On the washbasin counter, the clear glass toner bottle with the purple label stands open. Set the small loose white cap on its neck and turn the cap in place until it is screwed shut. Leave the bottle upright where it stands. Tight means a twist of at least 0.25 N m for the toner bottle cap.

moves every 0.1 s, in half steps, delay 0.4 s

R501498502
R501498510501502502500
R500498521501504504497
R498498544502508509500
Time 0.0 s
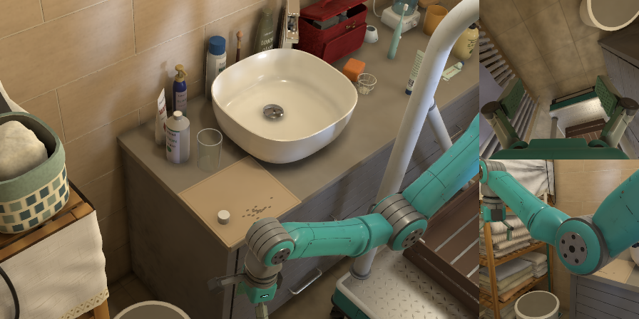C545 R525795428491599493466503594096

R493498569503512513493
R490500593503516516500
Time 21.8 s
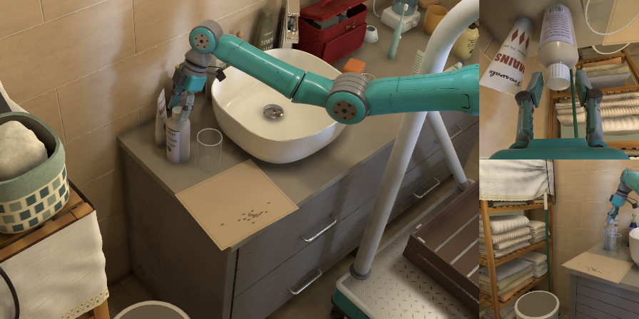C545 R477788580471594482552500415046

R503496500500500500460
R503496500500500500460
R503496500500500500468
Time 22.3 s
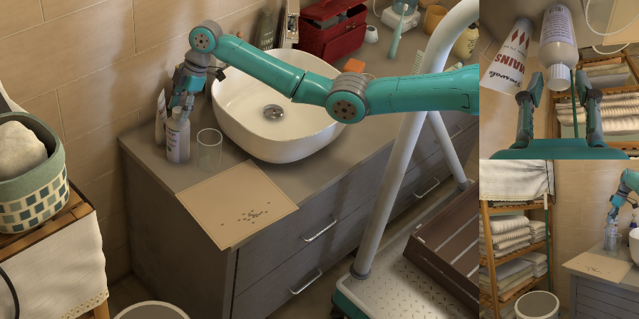C545 R476788580471594482553500415043

R503500500500504500500
R503506500500512500500
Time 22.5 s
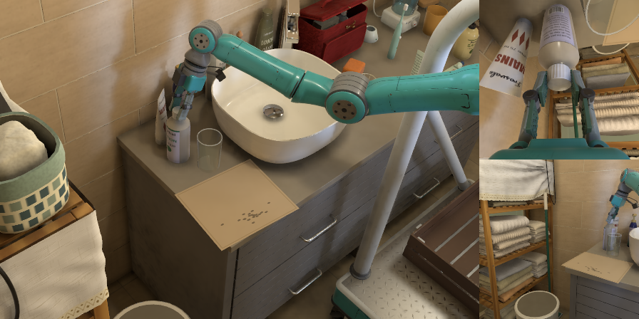C545 R476788580471594482553500415031

R504506499500528500500
R504506499500546500500
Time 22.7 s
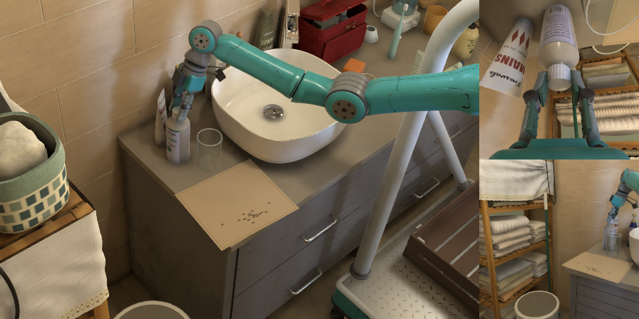C545 R476788580471594482553500415031

R504506499500562500500
R503506497500572500500
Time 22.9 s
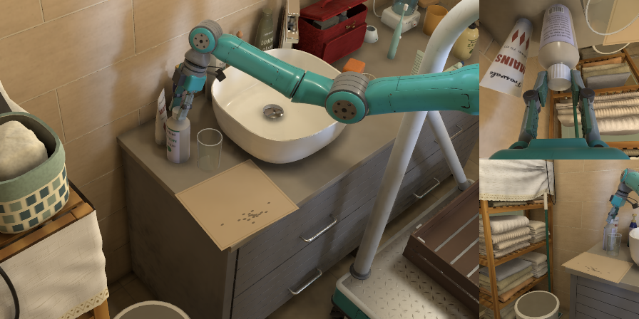C545 R476788580471594482552500414031

R503506497502574499500
R503506500500574500500
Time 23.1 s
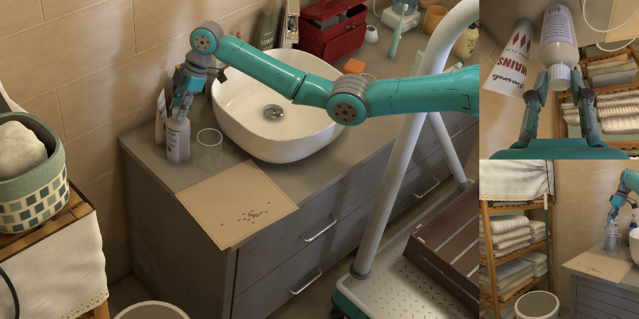C545 R476788580469594485543500410031

R504506499500576500500
R504506499500576500500
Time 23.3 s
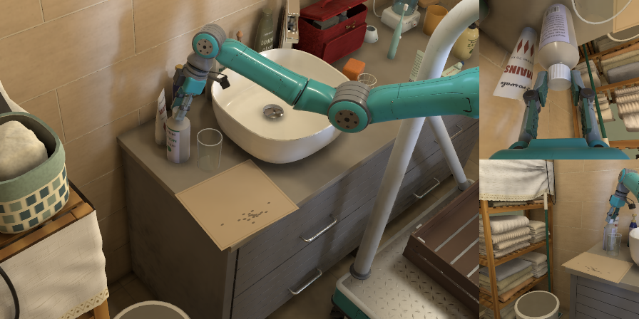C545 R477788580466594492521500402031

R502506499500576500500
R503506500499576498500
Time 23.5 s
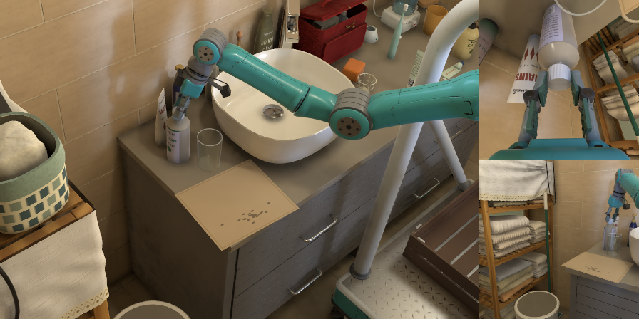C545 R476788580466594502493500400031

R504506499499576498500
R504506499500576500500
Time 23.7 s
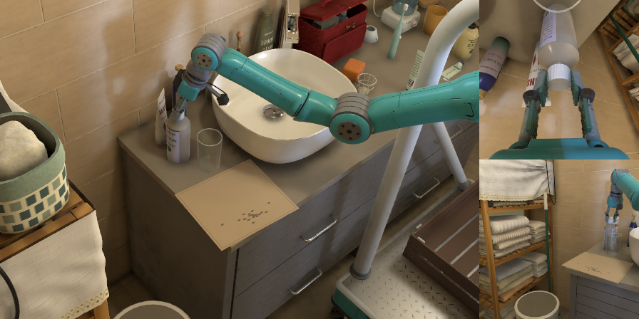C545 R477788580467594512464500407031

R504506499500574500500
R504506499499572498500
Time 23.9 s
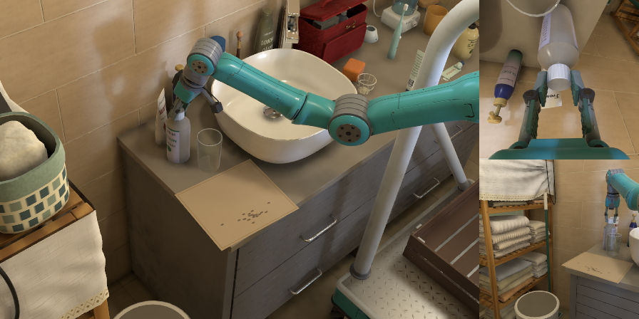C545 R476788580472594521439500421031

R504506499500556500500
R504506499500538500500
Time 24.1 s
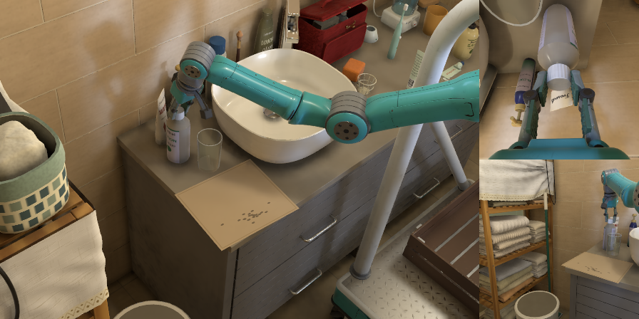C545 R476788580480594528419500441031

R503500497499520498500
R502496499500506500515
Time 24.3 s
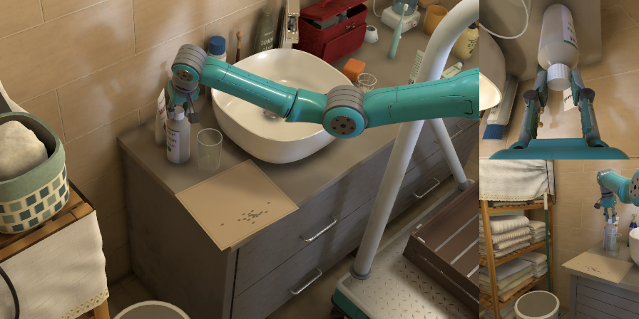C545 R476788580488594532406500467031

R502496499500500500513
hold
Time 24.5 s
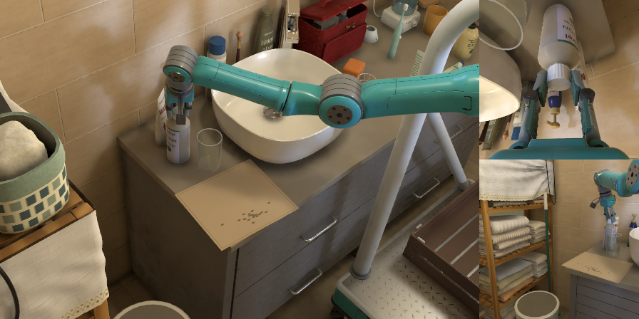C545 R476788580496594534401500489031

hold
hold
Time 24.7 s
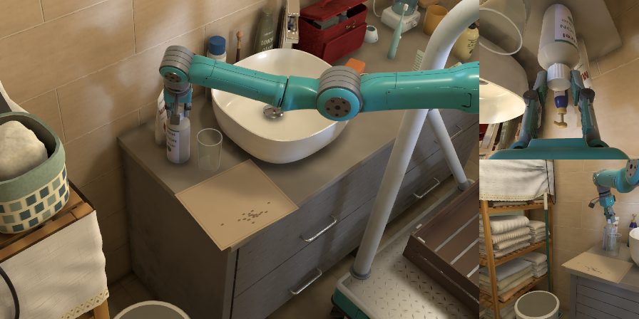C545 R476788580499594534400500497031

hold
R503496500500498500500
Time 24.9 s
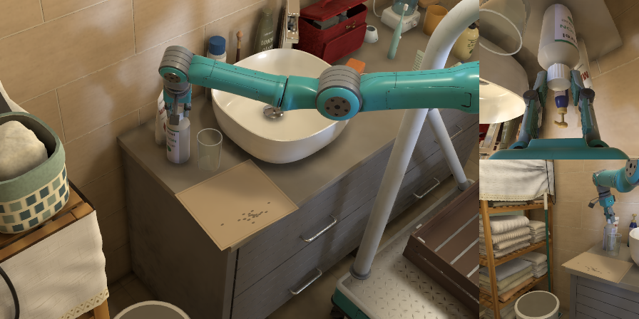C545 R476788580499594535400500497031

R504496499500480500500
R504496499498458501500
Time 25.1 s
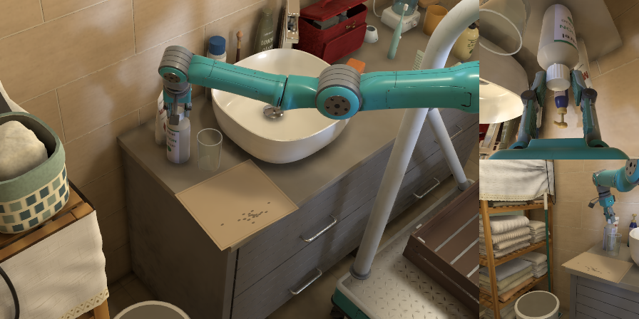C545 R476788580499594534400500497042

R504498502500430500500
R503498503500406500500
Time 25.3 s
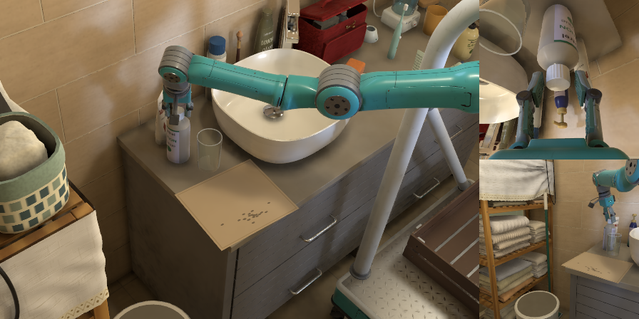C545 R476788580499594534400500497044

R504498502500394500500
R503496500501392502500
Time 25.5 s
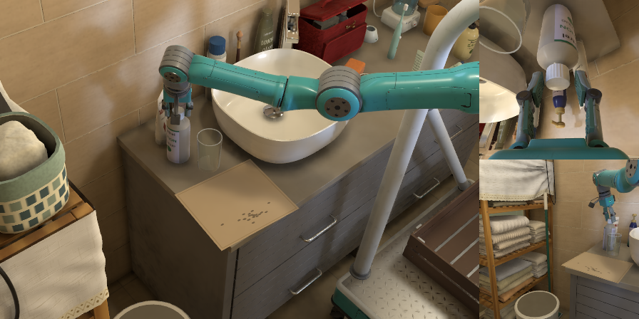C545 R476788580497594534400500490044

R503498500500392500500
R504498502500392500500
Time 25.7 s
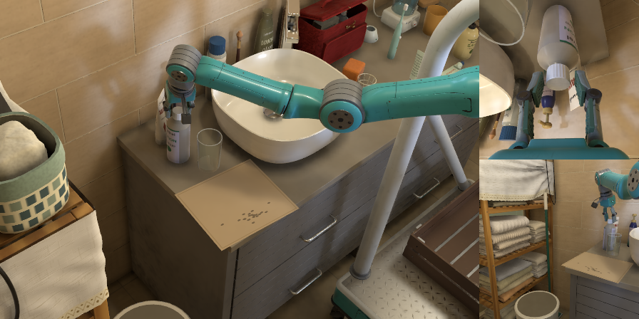C545 R476788580488594532406500465044

R503496503498394501500
R501496502498394501500
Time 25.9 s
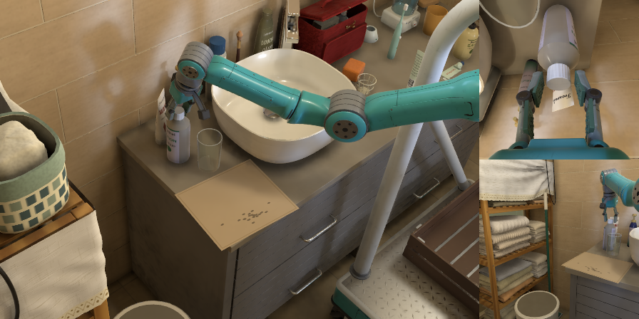C545 R476788580477594525428500431044

R503494500498410501500
R503496500500436500460
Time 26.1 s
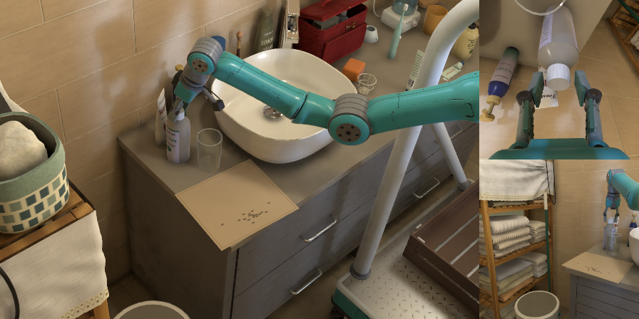C545 R476788580469594513462501408044

R503496500500462500460
R503494500498484501460
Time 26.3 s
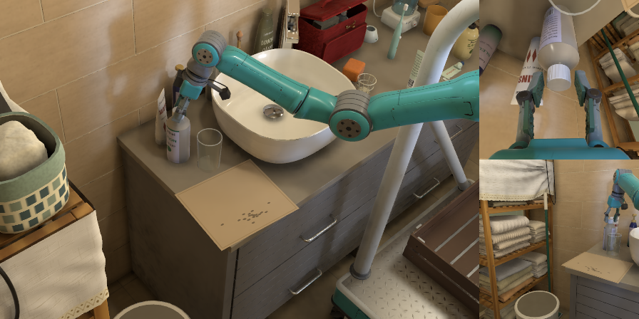C545 R476788580466594500502500400044

hold
R503496500500502500460
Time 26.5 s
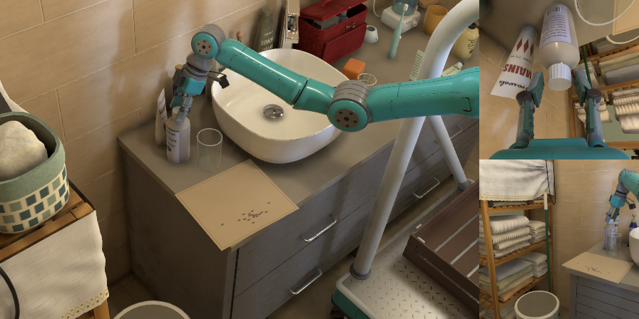C545 R476788580468594487537500407044

hold
hold
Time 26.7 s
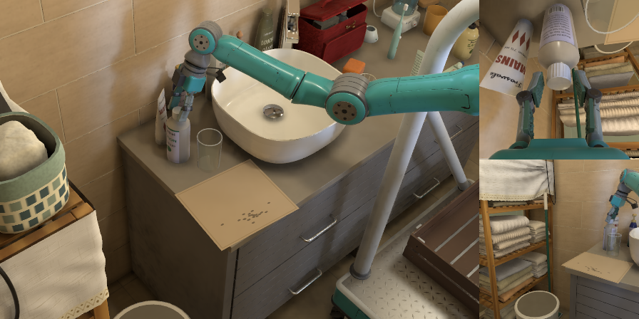C545 R476788580471594482552500414044

R503500500500502500500
R504504499500508500500
